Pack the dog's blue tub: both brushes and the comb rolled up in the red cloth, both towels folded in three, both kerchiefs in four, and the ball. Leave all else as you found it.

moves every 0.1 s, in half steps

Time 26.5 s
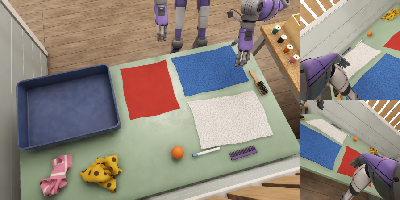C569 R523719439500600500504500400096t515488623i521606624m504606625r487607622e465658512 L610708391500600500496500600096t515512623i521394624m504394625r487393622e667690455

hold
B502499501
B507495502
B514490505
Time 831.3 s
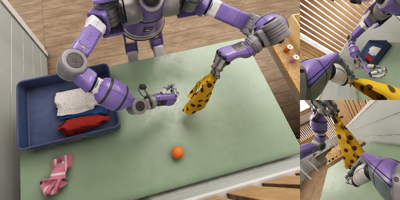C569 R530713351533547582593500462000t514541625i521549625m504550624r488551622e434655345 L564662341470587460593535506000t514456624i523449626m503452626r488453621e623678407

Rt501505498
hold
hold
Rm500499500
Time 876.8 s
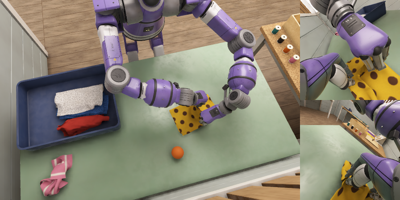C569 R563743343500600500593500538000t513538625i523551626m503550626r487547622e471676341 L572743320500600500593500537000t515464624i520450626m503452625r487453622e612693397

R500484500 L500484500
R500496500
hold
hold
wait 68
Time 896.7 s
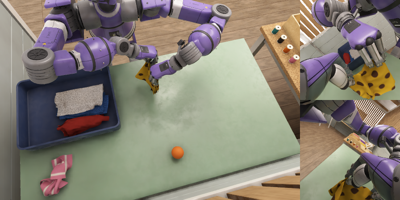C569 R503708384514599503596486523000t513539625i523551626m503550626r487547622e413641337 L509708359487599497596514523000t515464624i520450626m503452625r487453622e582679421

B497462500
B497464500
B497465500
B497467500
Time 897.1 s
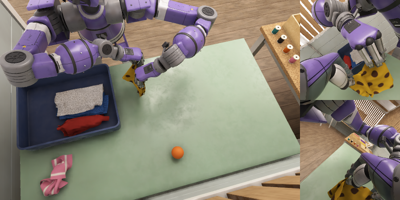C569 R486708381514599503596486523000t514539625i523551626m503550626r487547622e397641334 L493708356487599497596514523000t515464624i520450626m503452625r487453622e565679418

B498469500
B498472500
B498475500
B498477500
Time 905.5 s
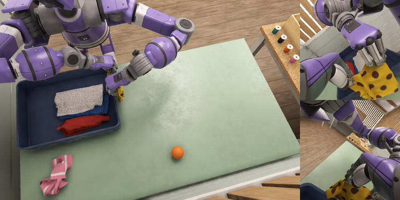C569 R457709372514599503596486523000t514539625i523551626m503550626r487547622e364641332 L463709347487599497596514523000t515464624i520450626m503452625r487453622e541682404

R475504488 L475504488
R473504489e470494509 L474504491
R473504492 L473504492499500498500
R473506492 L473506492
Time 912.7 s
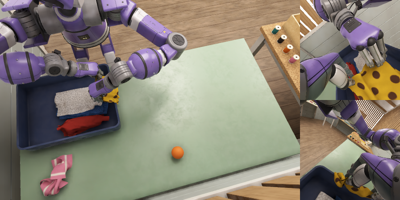C569 R440713366514599504596486523000t514539625i523551626m503550626r487547622e344643338 L446713341492600498597509523000t515464624i520450626m503452625r487453622e532686388

R505500479e504490502 L505500479 B488500499
R508500476e506492501 L508500476 B487500499
R509500474e501502497 L508498476 B486500499
R508500473 L506498474500498500500 B486501499
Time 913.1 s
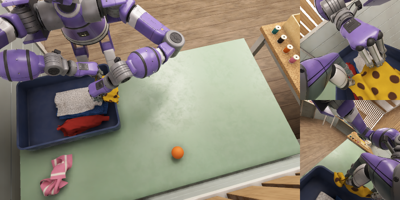C569 R440713367514599503596486523000t514539625i523551626m503550626r487547622e343643344 L446713341492600498597509522000t515464624i520450626m503452625r487453622e529686391

R507500471 L507500471 B485501499
R506500474 L508500473 B486500499
R506500474 L508500476 B487500499
R504500478 L505500479 B489500499
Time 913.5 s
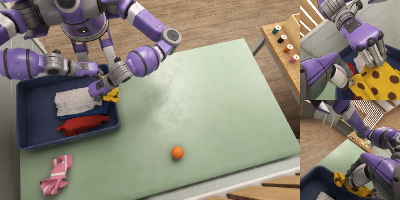C569 R440713367514599503596486522000t514539625i523551626m503550626r487547622e341645349 L446713342492600498597509523000t515464624i520450626m503452625r487453622e526686394

R505500482 L505500482 B491500499
R505500487 L504500485 B493500499
R503500493 L502500492 B495500499
R501500497
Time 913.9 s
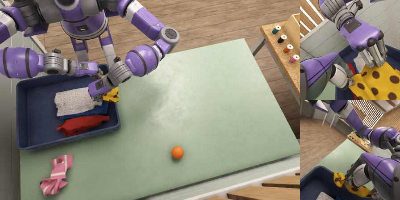C569 R440713367514599503597486522000t514539625i523551626m503550626r487547622e340647352 L446713342491600498597509522000t515464624i520450626m503452625r487453622e524686396

hold
hold
hold
hold
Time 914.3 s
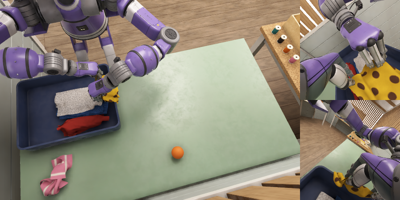C569 R440713367514599503597486522000t514539625i523551626m503550626r487547622e340647352 L446713341492600498597509522000t515464624i520450626m503452625r487453622e524686396

hold
hold
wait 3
R489508498 L489506498
R479514497 L479514497501500497500
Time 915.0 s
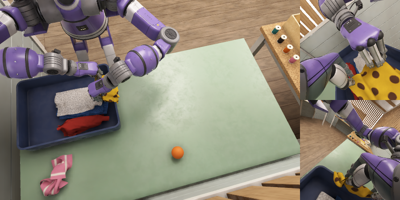C569 R439714367514599503597486522000t514539625i523551626m503550626r487547622e339648352 L445714342492600498597509523000t515464624i520450626m503452625r487453622e524686395

R473516496 L472518497
R472518497 L472518497501500497500
R474518498501498497500 L474518498501500494500
R474518498 L474516498
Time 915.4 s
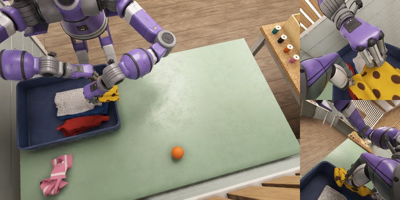C569 R433718366515599504596485523000t514539625i523551626m503550626r487547622e333652354 L439718341495600499597505523000t515464624i520450626m503452625r487453622e520688392

R474518498 L474518498499500496500
R474520498501500497500 L474520498501498494500
R477520498 L476518497501498494500
R477520498501500497500 L477520498501500494500
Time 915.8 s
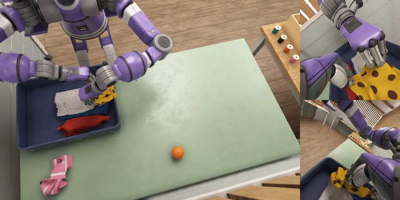C569 R428722366516599504596483523000t514539625i523551626m503550626r487547622e327657357 L434722340499600499597502523000t515464624i520450626m503452625r487453622e516689388

R477518498501500497500e479514512 L478520500501502494500
R480520499501500497500 L480518499503500493500
R481520501501500497500 L480518499502500492500
R480520499502500496500 L480520499502500492500
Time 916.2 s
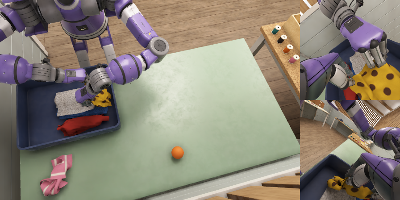C569 R424726366519598504595481523000t514539625i523551626m503550626r487547622e322660360 L430726340504600501597496523000t515464624i520450626m503452625r487453622e511690384

R480518499501500494500 L481518501502500492500
R483520500501500494500 L481518501502500492500
R484520501501500494500 L482520502502500492500
R483520500501500494500 L481522501500500490500
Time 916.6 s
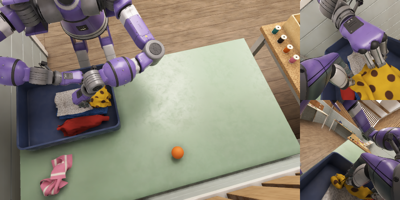C569 R420730366523597505595476523000t514539625i523551626m503550626r487547622e317666364 L426730341510599502597490523000t515464624i520450626m503452625r487453622e507690381

R481520501501500494500 L481520501502500489500
R481522501501500494500 L483520500503500491500
R483520500501500494500 L484520498502500492500
R486520500502500496500 L486520500502500492500
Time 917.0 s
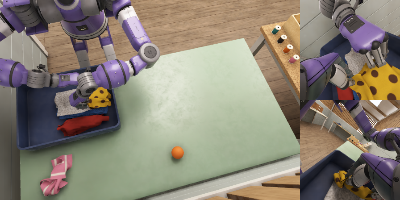C569 R416735366527596506593472522000t514539625i523551626m503550626r487547622e313670368 L422735341518598504596482523000t515464624i520450626m503452625r487453622e501691378

R487518499502500496500 L486518500503500493500
R487518499 L486518500501500494500e482496488
R487518499501500497500 L486518500500500493500
R487518499499500496500 L486518497502500492500
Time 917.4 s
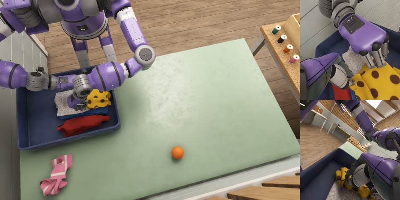C569 R413739366530595507593470522000t514539625i523551626m503550626r487547622e311674370 L419739341523597505595477523000t515464624i520450626m503452625r487453622e497690375

R487518499499500496500 L487518499503500493500
R486520500502500496500 L487518499503500493500
R487520499 L486518500502500492500
R489518498501502497500 L487518499500500493500
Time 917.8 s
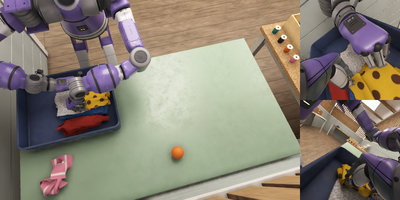C569 R411743366532594508592467522000t514539625i523551626m503550626r487547622e309677373 L417743340529596507593471522000t515464624i520450625m503452625r487453622e492691373

R493510500
hold
L500500500500500500500
hold
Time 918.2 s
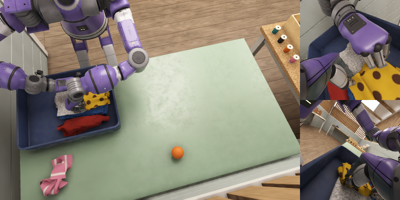C569 R410744366533594508592466521000t514539625i523551626m503550626r487547622e308678374 L416744340530595507593469522000t515464624i520450625m503452625r487453622e490691373

hold
hold
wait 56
R493504497 L494504499501500497500
R489506495501498497500 L488506496502500496500
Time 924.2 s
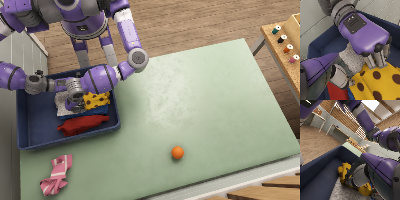C569 R410744366533594508592466521000t514539625i523551626m503550626r487547622e308678375 L416744340530595507593469522000t515464624i520450625m503452625r487453622e490691372

R487506495 L485506496502500496500
R485506496501500497500 L488504496501500494500
L493502497
hold
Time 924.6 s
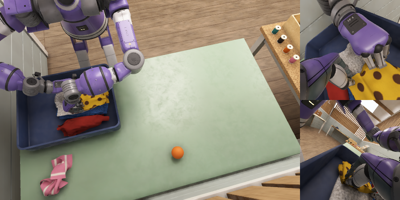C569 R407745365535593508591464522000t514539625i523551626m503550626r487547622e306679377 L413745339534594508591465522000t515464624i520450625m503452625r487453622e486691371

hold
hold
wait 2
R497500499t504525489i497487494m501493496r500502500 L497500499t503475489i499515493m502505497r500497500
Rt503508495i498500498m501504498r499511501 Lt501490496i501501499m501494500r500492500
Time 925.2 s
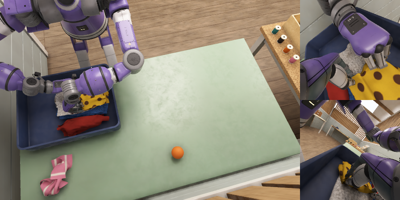C569 R407745365535593508591464522000t513539624i522552626m503551626r487548622e306679377 L413745339534594508591466522000t516464624i523450626m504451625r487452622e485691371

R497500499t502491499i499514500m501517500r500516500 L497500499t499507499i499484501m501486500r499482500
R497500499t501485500i499516499m501517500r500518501 L497502499t499513500i498482500m500482500r500480500
R496500498t501482502i500517500m500514501r501510499 L494500499t499515501i498482499m500484500r500486500
R494500499t500491501i500508500m500506500r500507499 L494500499t500508501i499492499m500492500
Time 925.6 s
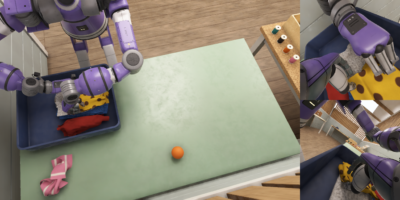C569 R406745365535593508591464522029t515525624i521570625m504569625r487567622e306679377 L412745339534594508591466522029t515475624i521431625m504431625r487431622e485691371

R494500499i500502500m500502500 Li500498500r500498500
L497500499
R497500499r500501500 L496500498
R496500498 L496500498
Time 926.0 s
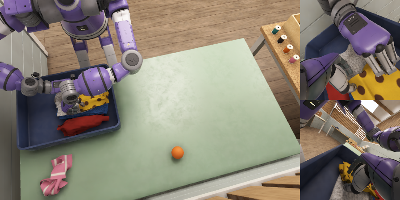C569 R405745364535593508591464522031t515524624i521570625m504570625r487570621e306679378 L411745339534594508591465522031t515476624i521431625m504430625r487430622e484691371

R496500498 L496500501
R497500499 L496500501
hold
hold
hold
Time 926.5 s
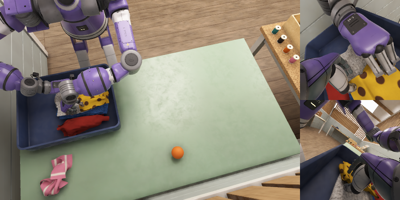C569 R405745364535593508591464522031t515524624i521570625m504570625r487570621e305679378 L410745339534594508591465522031t515476624i521431625m504430625r487430622e483691370

R496488498499500503500e499484498 L496490498499500503500
R492478498499500506500e495480503 L491478497499500506500
R492472498499500506500 L493472497498500508500
R492470498499500506500 L497470499498500508500
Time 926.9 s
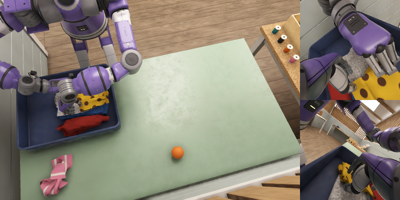C569 R403742364532594507592467522031t515524624i521570625m504570625r487570621e304676379 L409742338530595507593469522031t515476624i521431625m504430625r487430622e484690370

R491464497498502508500 L505462497496498512500
R489456495500502510500 L513454494496494515500
R490452492500506510500 L523448492494490516500
R491452490499508513500 L531446489493486519500
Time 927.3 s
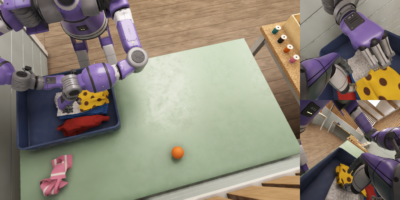C569 R401733363526596506594473520031t515524624i521570625m504570625r487570621e302672382 L411732337520598505594480527031t515476624i521431625m504430625r487430622e491689372

R491452490500510514500 L536448485492482520500e556488522
R491454487500512514500 L540452485492480517500
R485458478498516516500 L549454486495476513500
R479464473498518516500 L554460487498472511500
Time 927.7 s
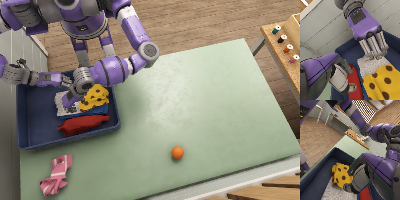C569 R398723359515599503598484510031t515524624i521570625m504570625r487570621e301668384 L420721334506600501591494542031t515476624i521431625m504430625r487430622e503686377

R478468467498520516500 L559464487497470509500
R476472461498522516500 L563470489497468507500
R475480459498522516500 L562478492498468504500
R475486459498522516500 L556484494499470503500
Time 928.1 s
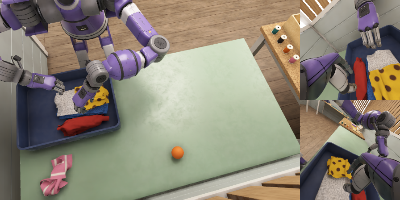C569 R392717351504600501600496494031t515524624i521570625m504570625r487570621e301666385 L433714331500600500578500562031t515476624i521431625m504430625r487430622e513685384

R485492474498514508500 L534490496500482500500
hold
L502500499
hold
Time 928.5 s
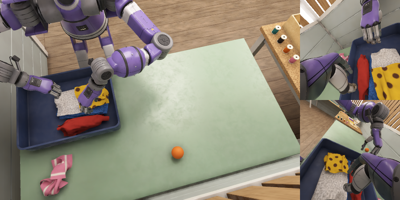C569 R390716348500600500599500488031t515524624i521570625m504570625r487570621e301666384 L437713331500600499573500568031t515476624i521431625m504430625r487430622e516684386

hold
B501500500
B510498500
B525495501
B538493501
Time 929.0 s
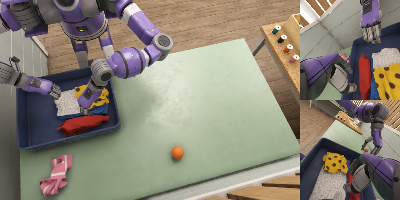C569 R390715344500600499599500488031t515524624i521570625m504570625r487570621e301666380 L438712327500600499573501568031t515476624i521431625m504430625r487430622e516684382

B543492501
B538493501
B523496501
hold
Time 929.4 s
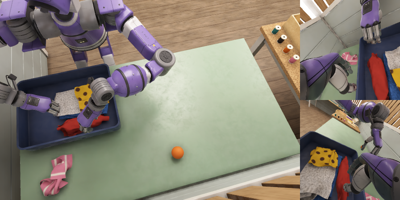C569 R391716326500600500599500489031t515524624i521570625m504570625r487570621e302666363 L439714309500600500573500569031t515476624i521431625m504430625r487430622e517684366

hold
hold
hold
hold
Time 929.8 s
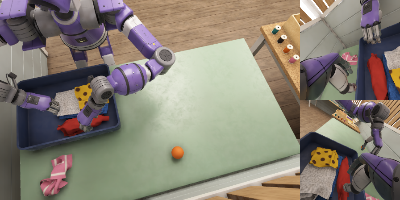C569 R391716328500600500599500489031t515524624i521570625m504570625r487570621e302666364 L439713311500600499573500569031t515476624i521431625m504430625r487430622e517684367

hold
hold
L490500471500486500500t500498500i500501500m500501500r500501500
L481500440500472500500t500495499i500503499
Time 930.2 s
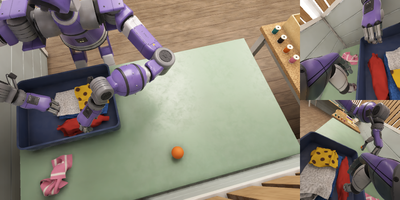C569 R391716328500600500599500489031t515524624i521570625m504570625r487570621e302666364 L438713308500600499570500572030t515476624i521431625m504430625r487430622e516684365

L473500429500468500500t500499500i500501500
L470500431500468500500
L466498436500466500500
L465500444500466500500
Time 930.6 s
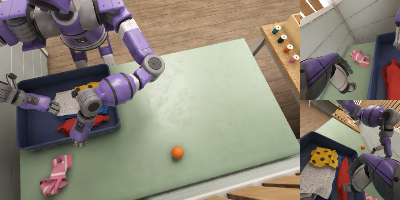C569 R391716327500600500599500489031t515524624i521570625m504570625r487570621e302666364 L432713294500600501550499586028t515474624i521432625m504431625r487431622e504683356

L461502449497466499500
L456504453497466499500
L454512456499468498500
L449524460499466498500e428496476
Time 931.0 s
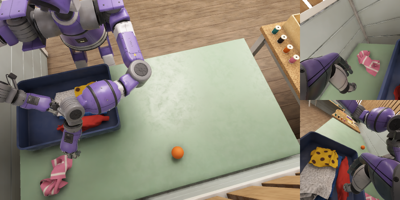C569 R391716327500600500599500489031t515524624i521570625m504570625r487570621e302666364 L423715283500600501527499596028t515475624i521432625m504431625r487431622e489682350

L449532464497468499500e429500480
L448538465498468501500e424504484
L449546471498472501500e426498487
L452552479497476499500e430492489
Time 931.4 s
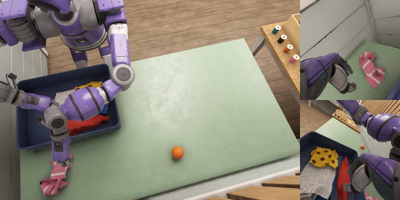C569 R391716327500600500599500489031t515524624i521570625m504570625r487570621e302666364 L412723276500600501505499600028t515475624i521432625m504431625r487431622e474681346

L457560483497480499500e436494495
L464564490500484500500e442514500
L473566496500490500500e456526506
L480566499498494501500
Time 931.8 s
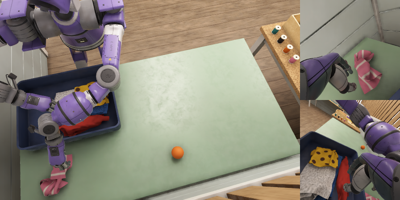C569 R391716327500600500599500489031t515524624i521570625m504570625r487570621e302666364 L404737274500600501493499600028t515475624i521432625m504431625r487431622e461683346

L489542498
hold
L498500501499500498500
hold
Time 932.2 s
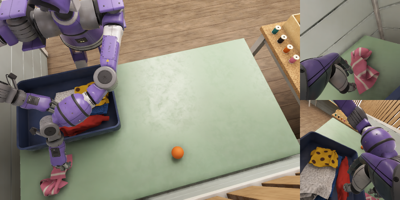C569 R391716327500600500599500489031t515524624i521570625m504570625r487570621e302665364 L402742274500600500491500600028t515475624i521432625m504431625r487431622e458686347

hold
hold
L501518497
L501538497
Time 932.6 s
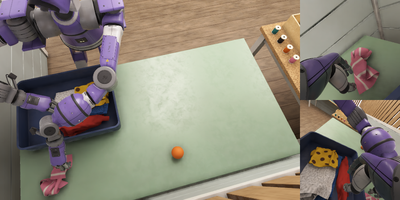C569 R391716328500600500599500489031t515524624i521570625m504570625r487570621e302665364 L402743273500600500491500600028t515475624i521432625m504431625r487431622e458687347

L501546497
L501544497
L501538497
L499534498
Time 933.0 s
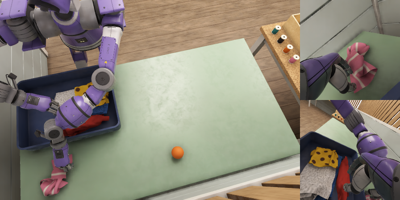C569 R391716327500600500599500489031t515524624i521570625m504570625r487570621e302665364 L402753273500600500491500600028t515475624i521432625m504431625r487431622e455691349

L500526500
L500520500
L500512500
hold
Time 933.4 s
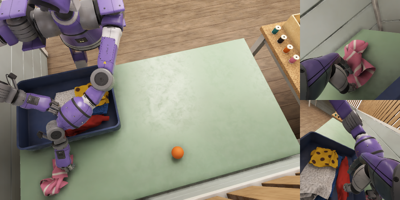C569 R391716328500600500599500489031t515524624i521570625m504570625r487570621e302665364 L402756273500600500491500600028t515475624i521432625m504431625r487431622e453693350

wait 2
L502506499t500498500i500502500m500502500r500503500
L501506497t500495500i500505500m500504500r500505500
L499506496m500504500r500506500
L499506496t500495500i500505500m500504500r500506500
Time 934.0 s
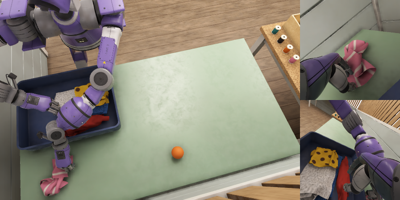C569 R391716328500600500599500489031t515524624i521570625m504570625r487570621e302665364 L402756272500600500491500600022t514472624i521436625m504435625r487436622e452693350

L502506496t501495500i500505500m500504500r500506500
L502506496t501495500i500505500m500504500r500506500
L501506494t501494500i500505500m500505500r500506500
L501506494t500494500i500505500m500505500r500506500
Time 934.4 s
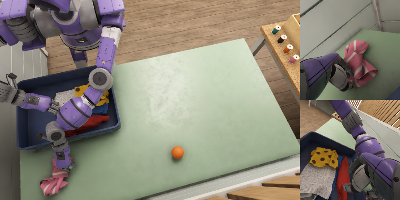C569 R391716328500600500599500489031t515524624i521570625m504570625r487570621e302665364 L402756271500600500491500600013t515469625i521442625m504440625r487444622e451693350

L503508493t500494500i500505500m500505500r500506500
Lt500493499i500506500m500505500r500506500
L504508495t501492499i500506500m500505500r500506500
L503508493t501492499i500506499m500505500
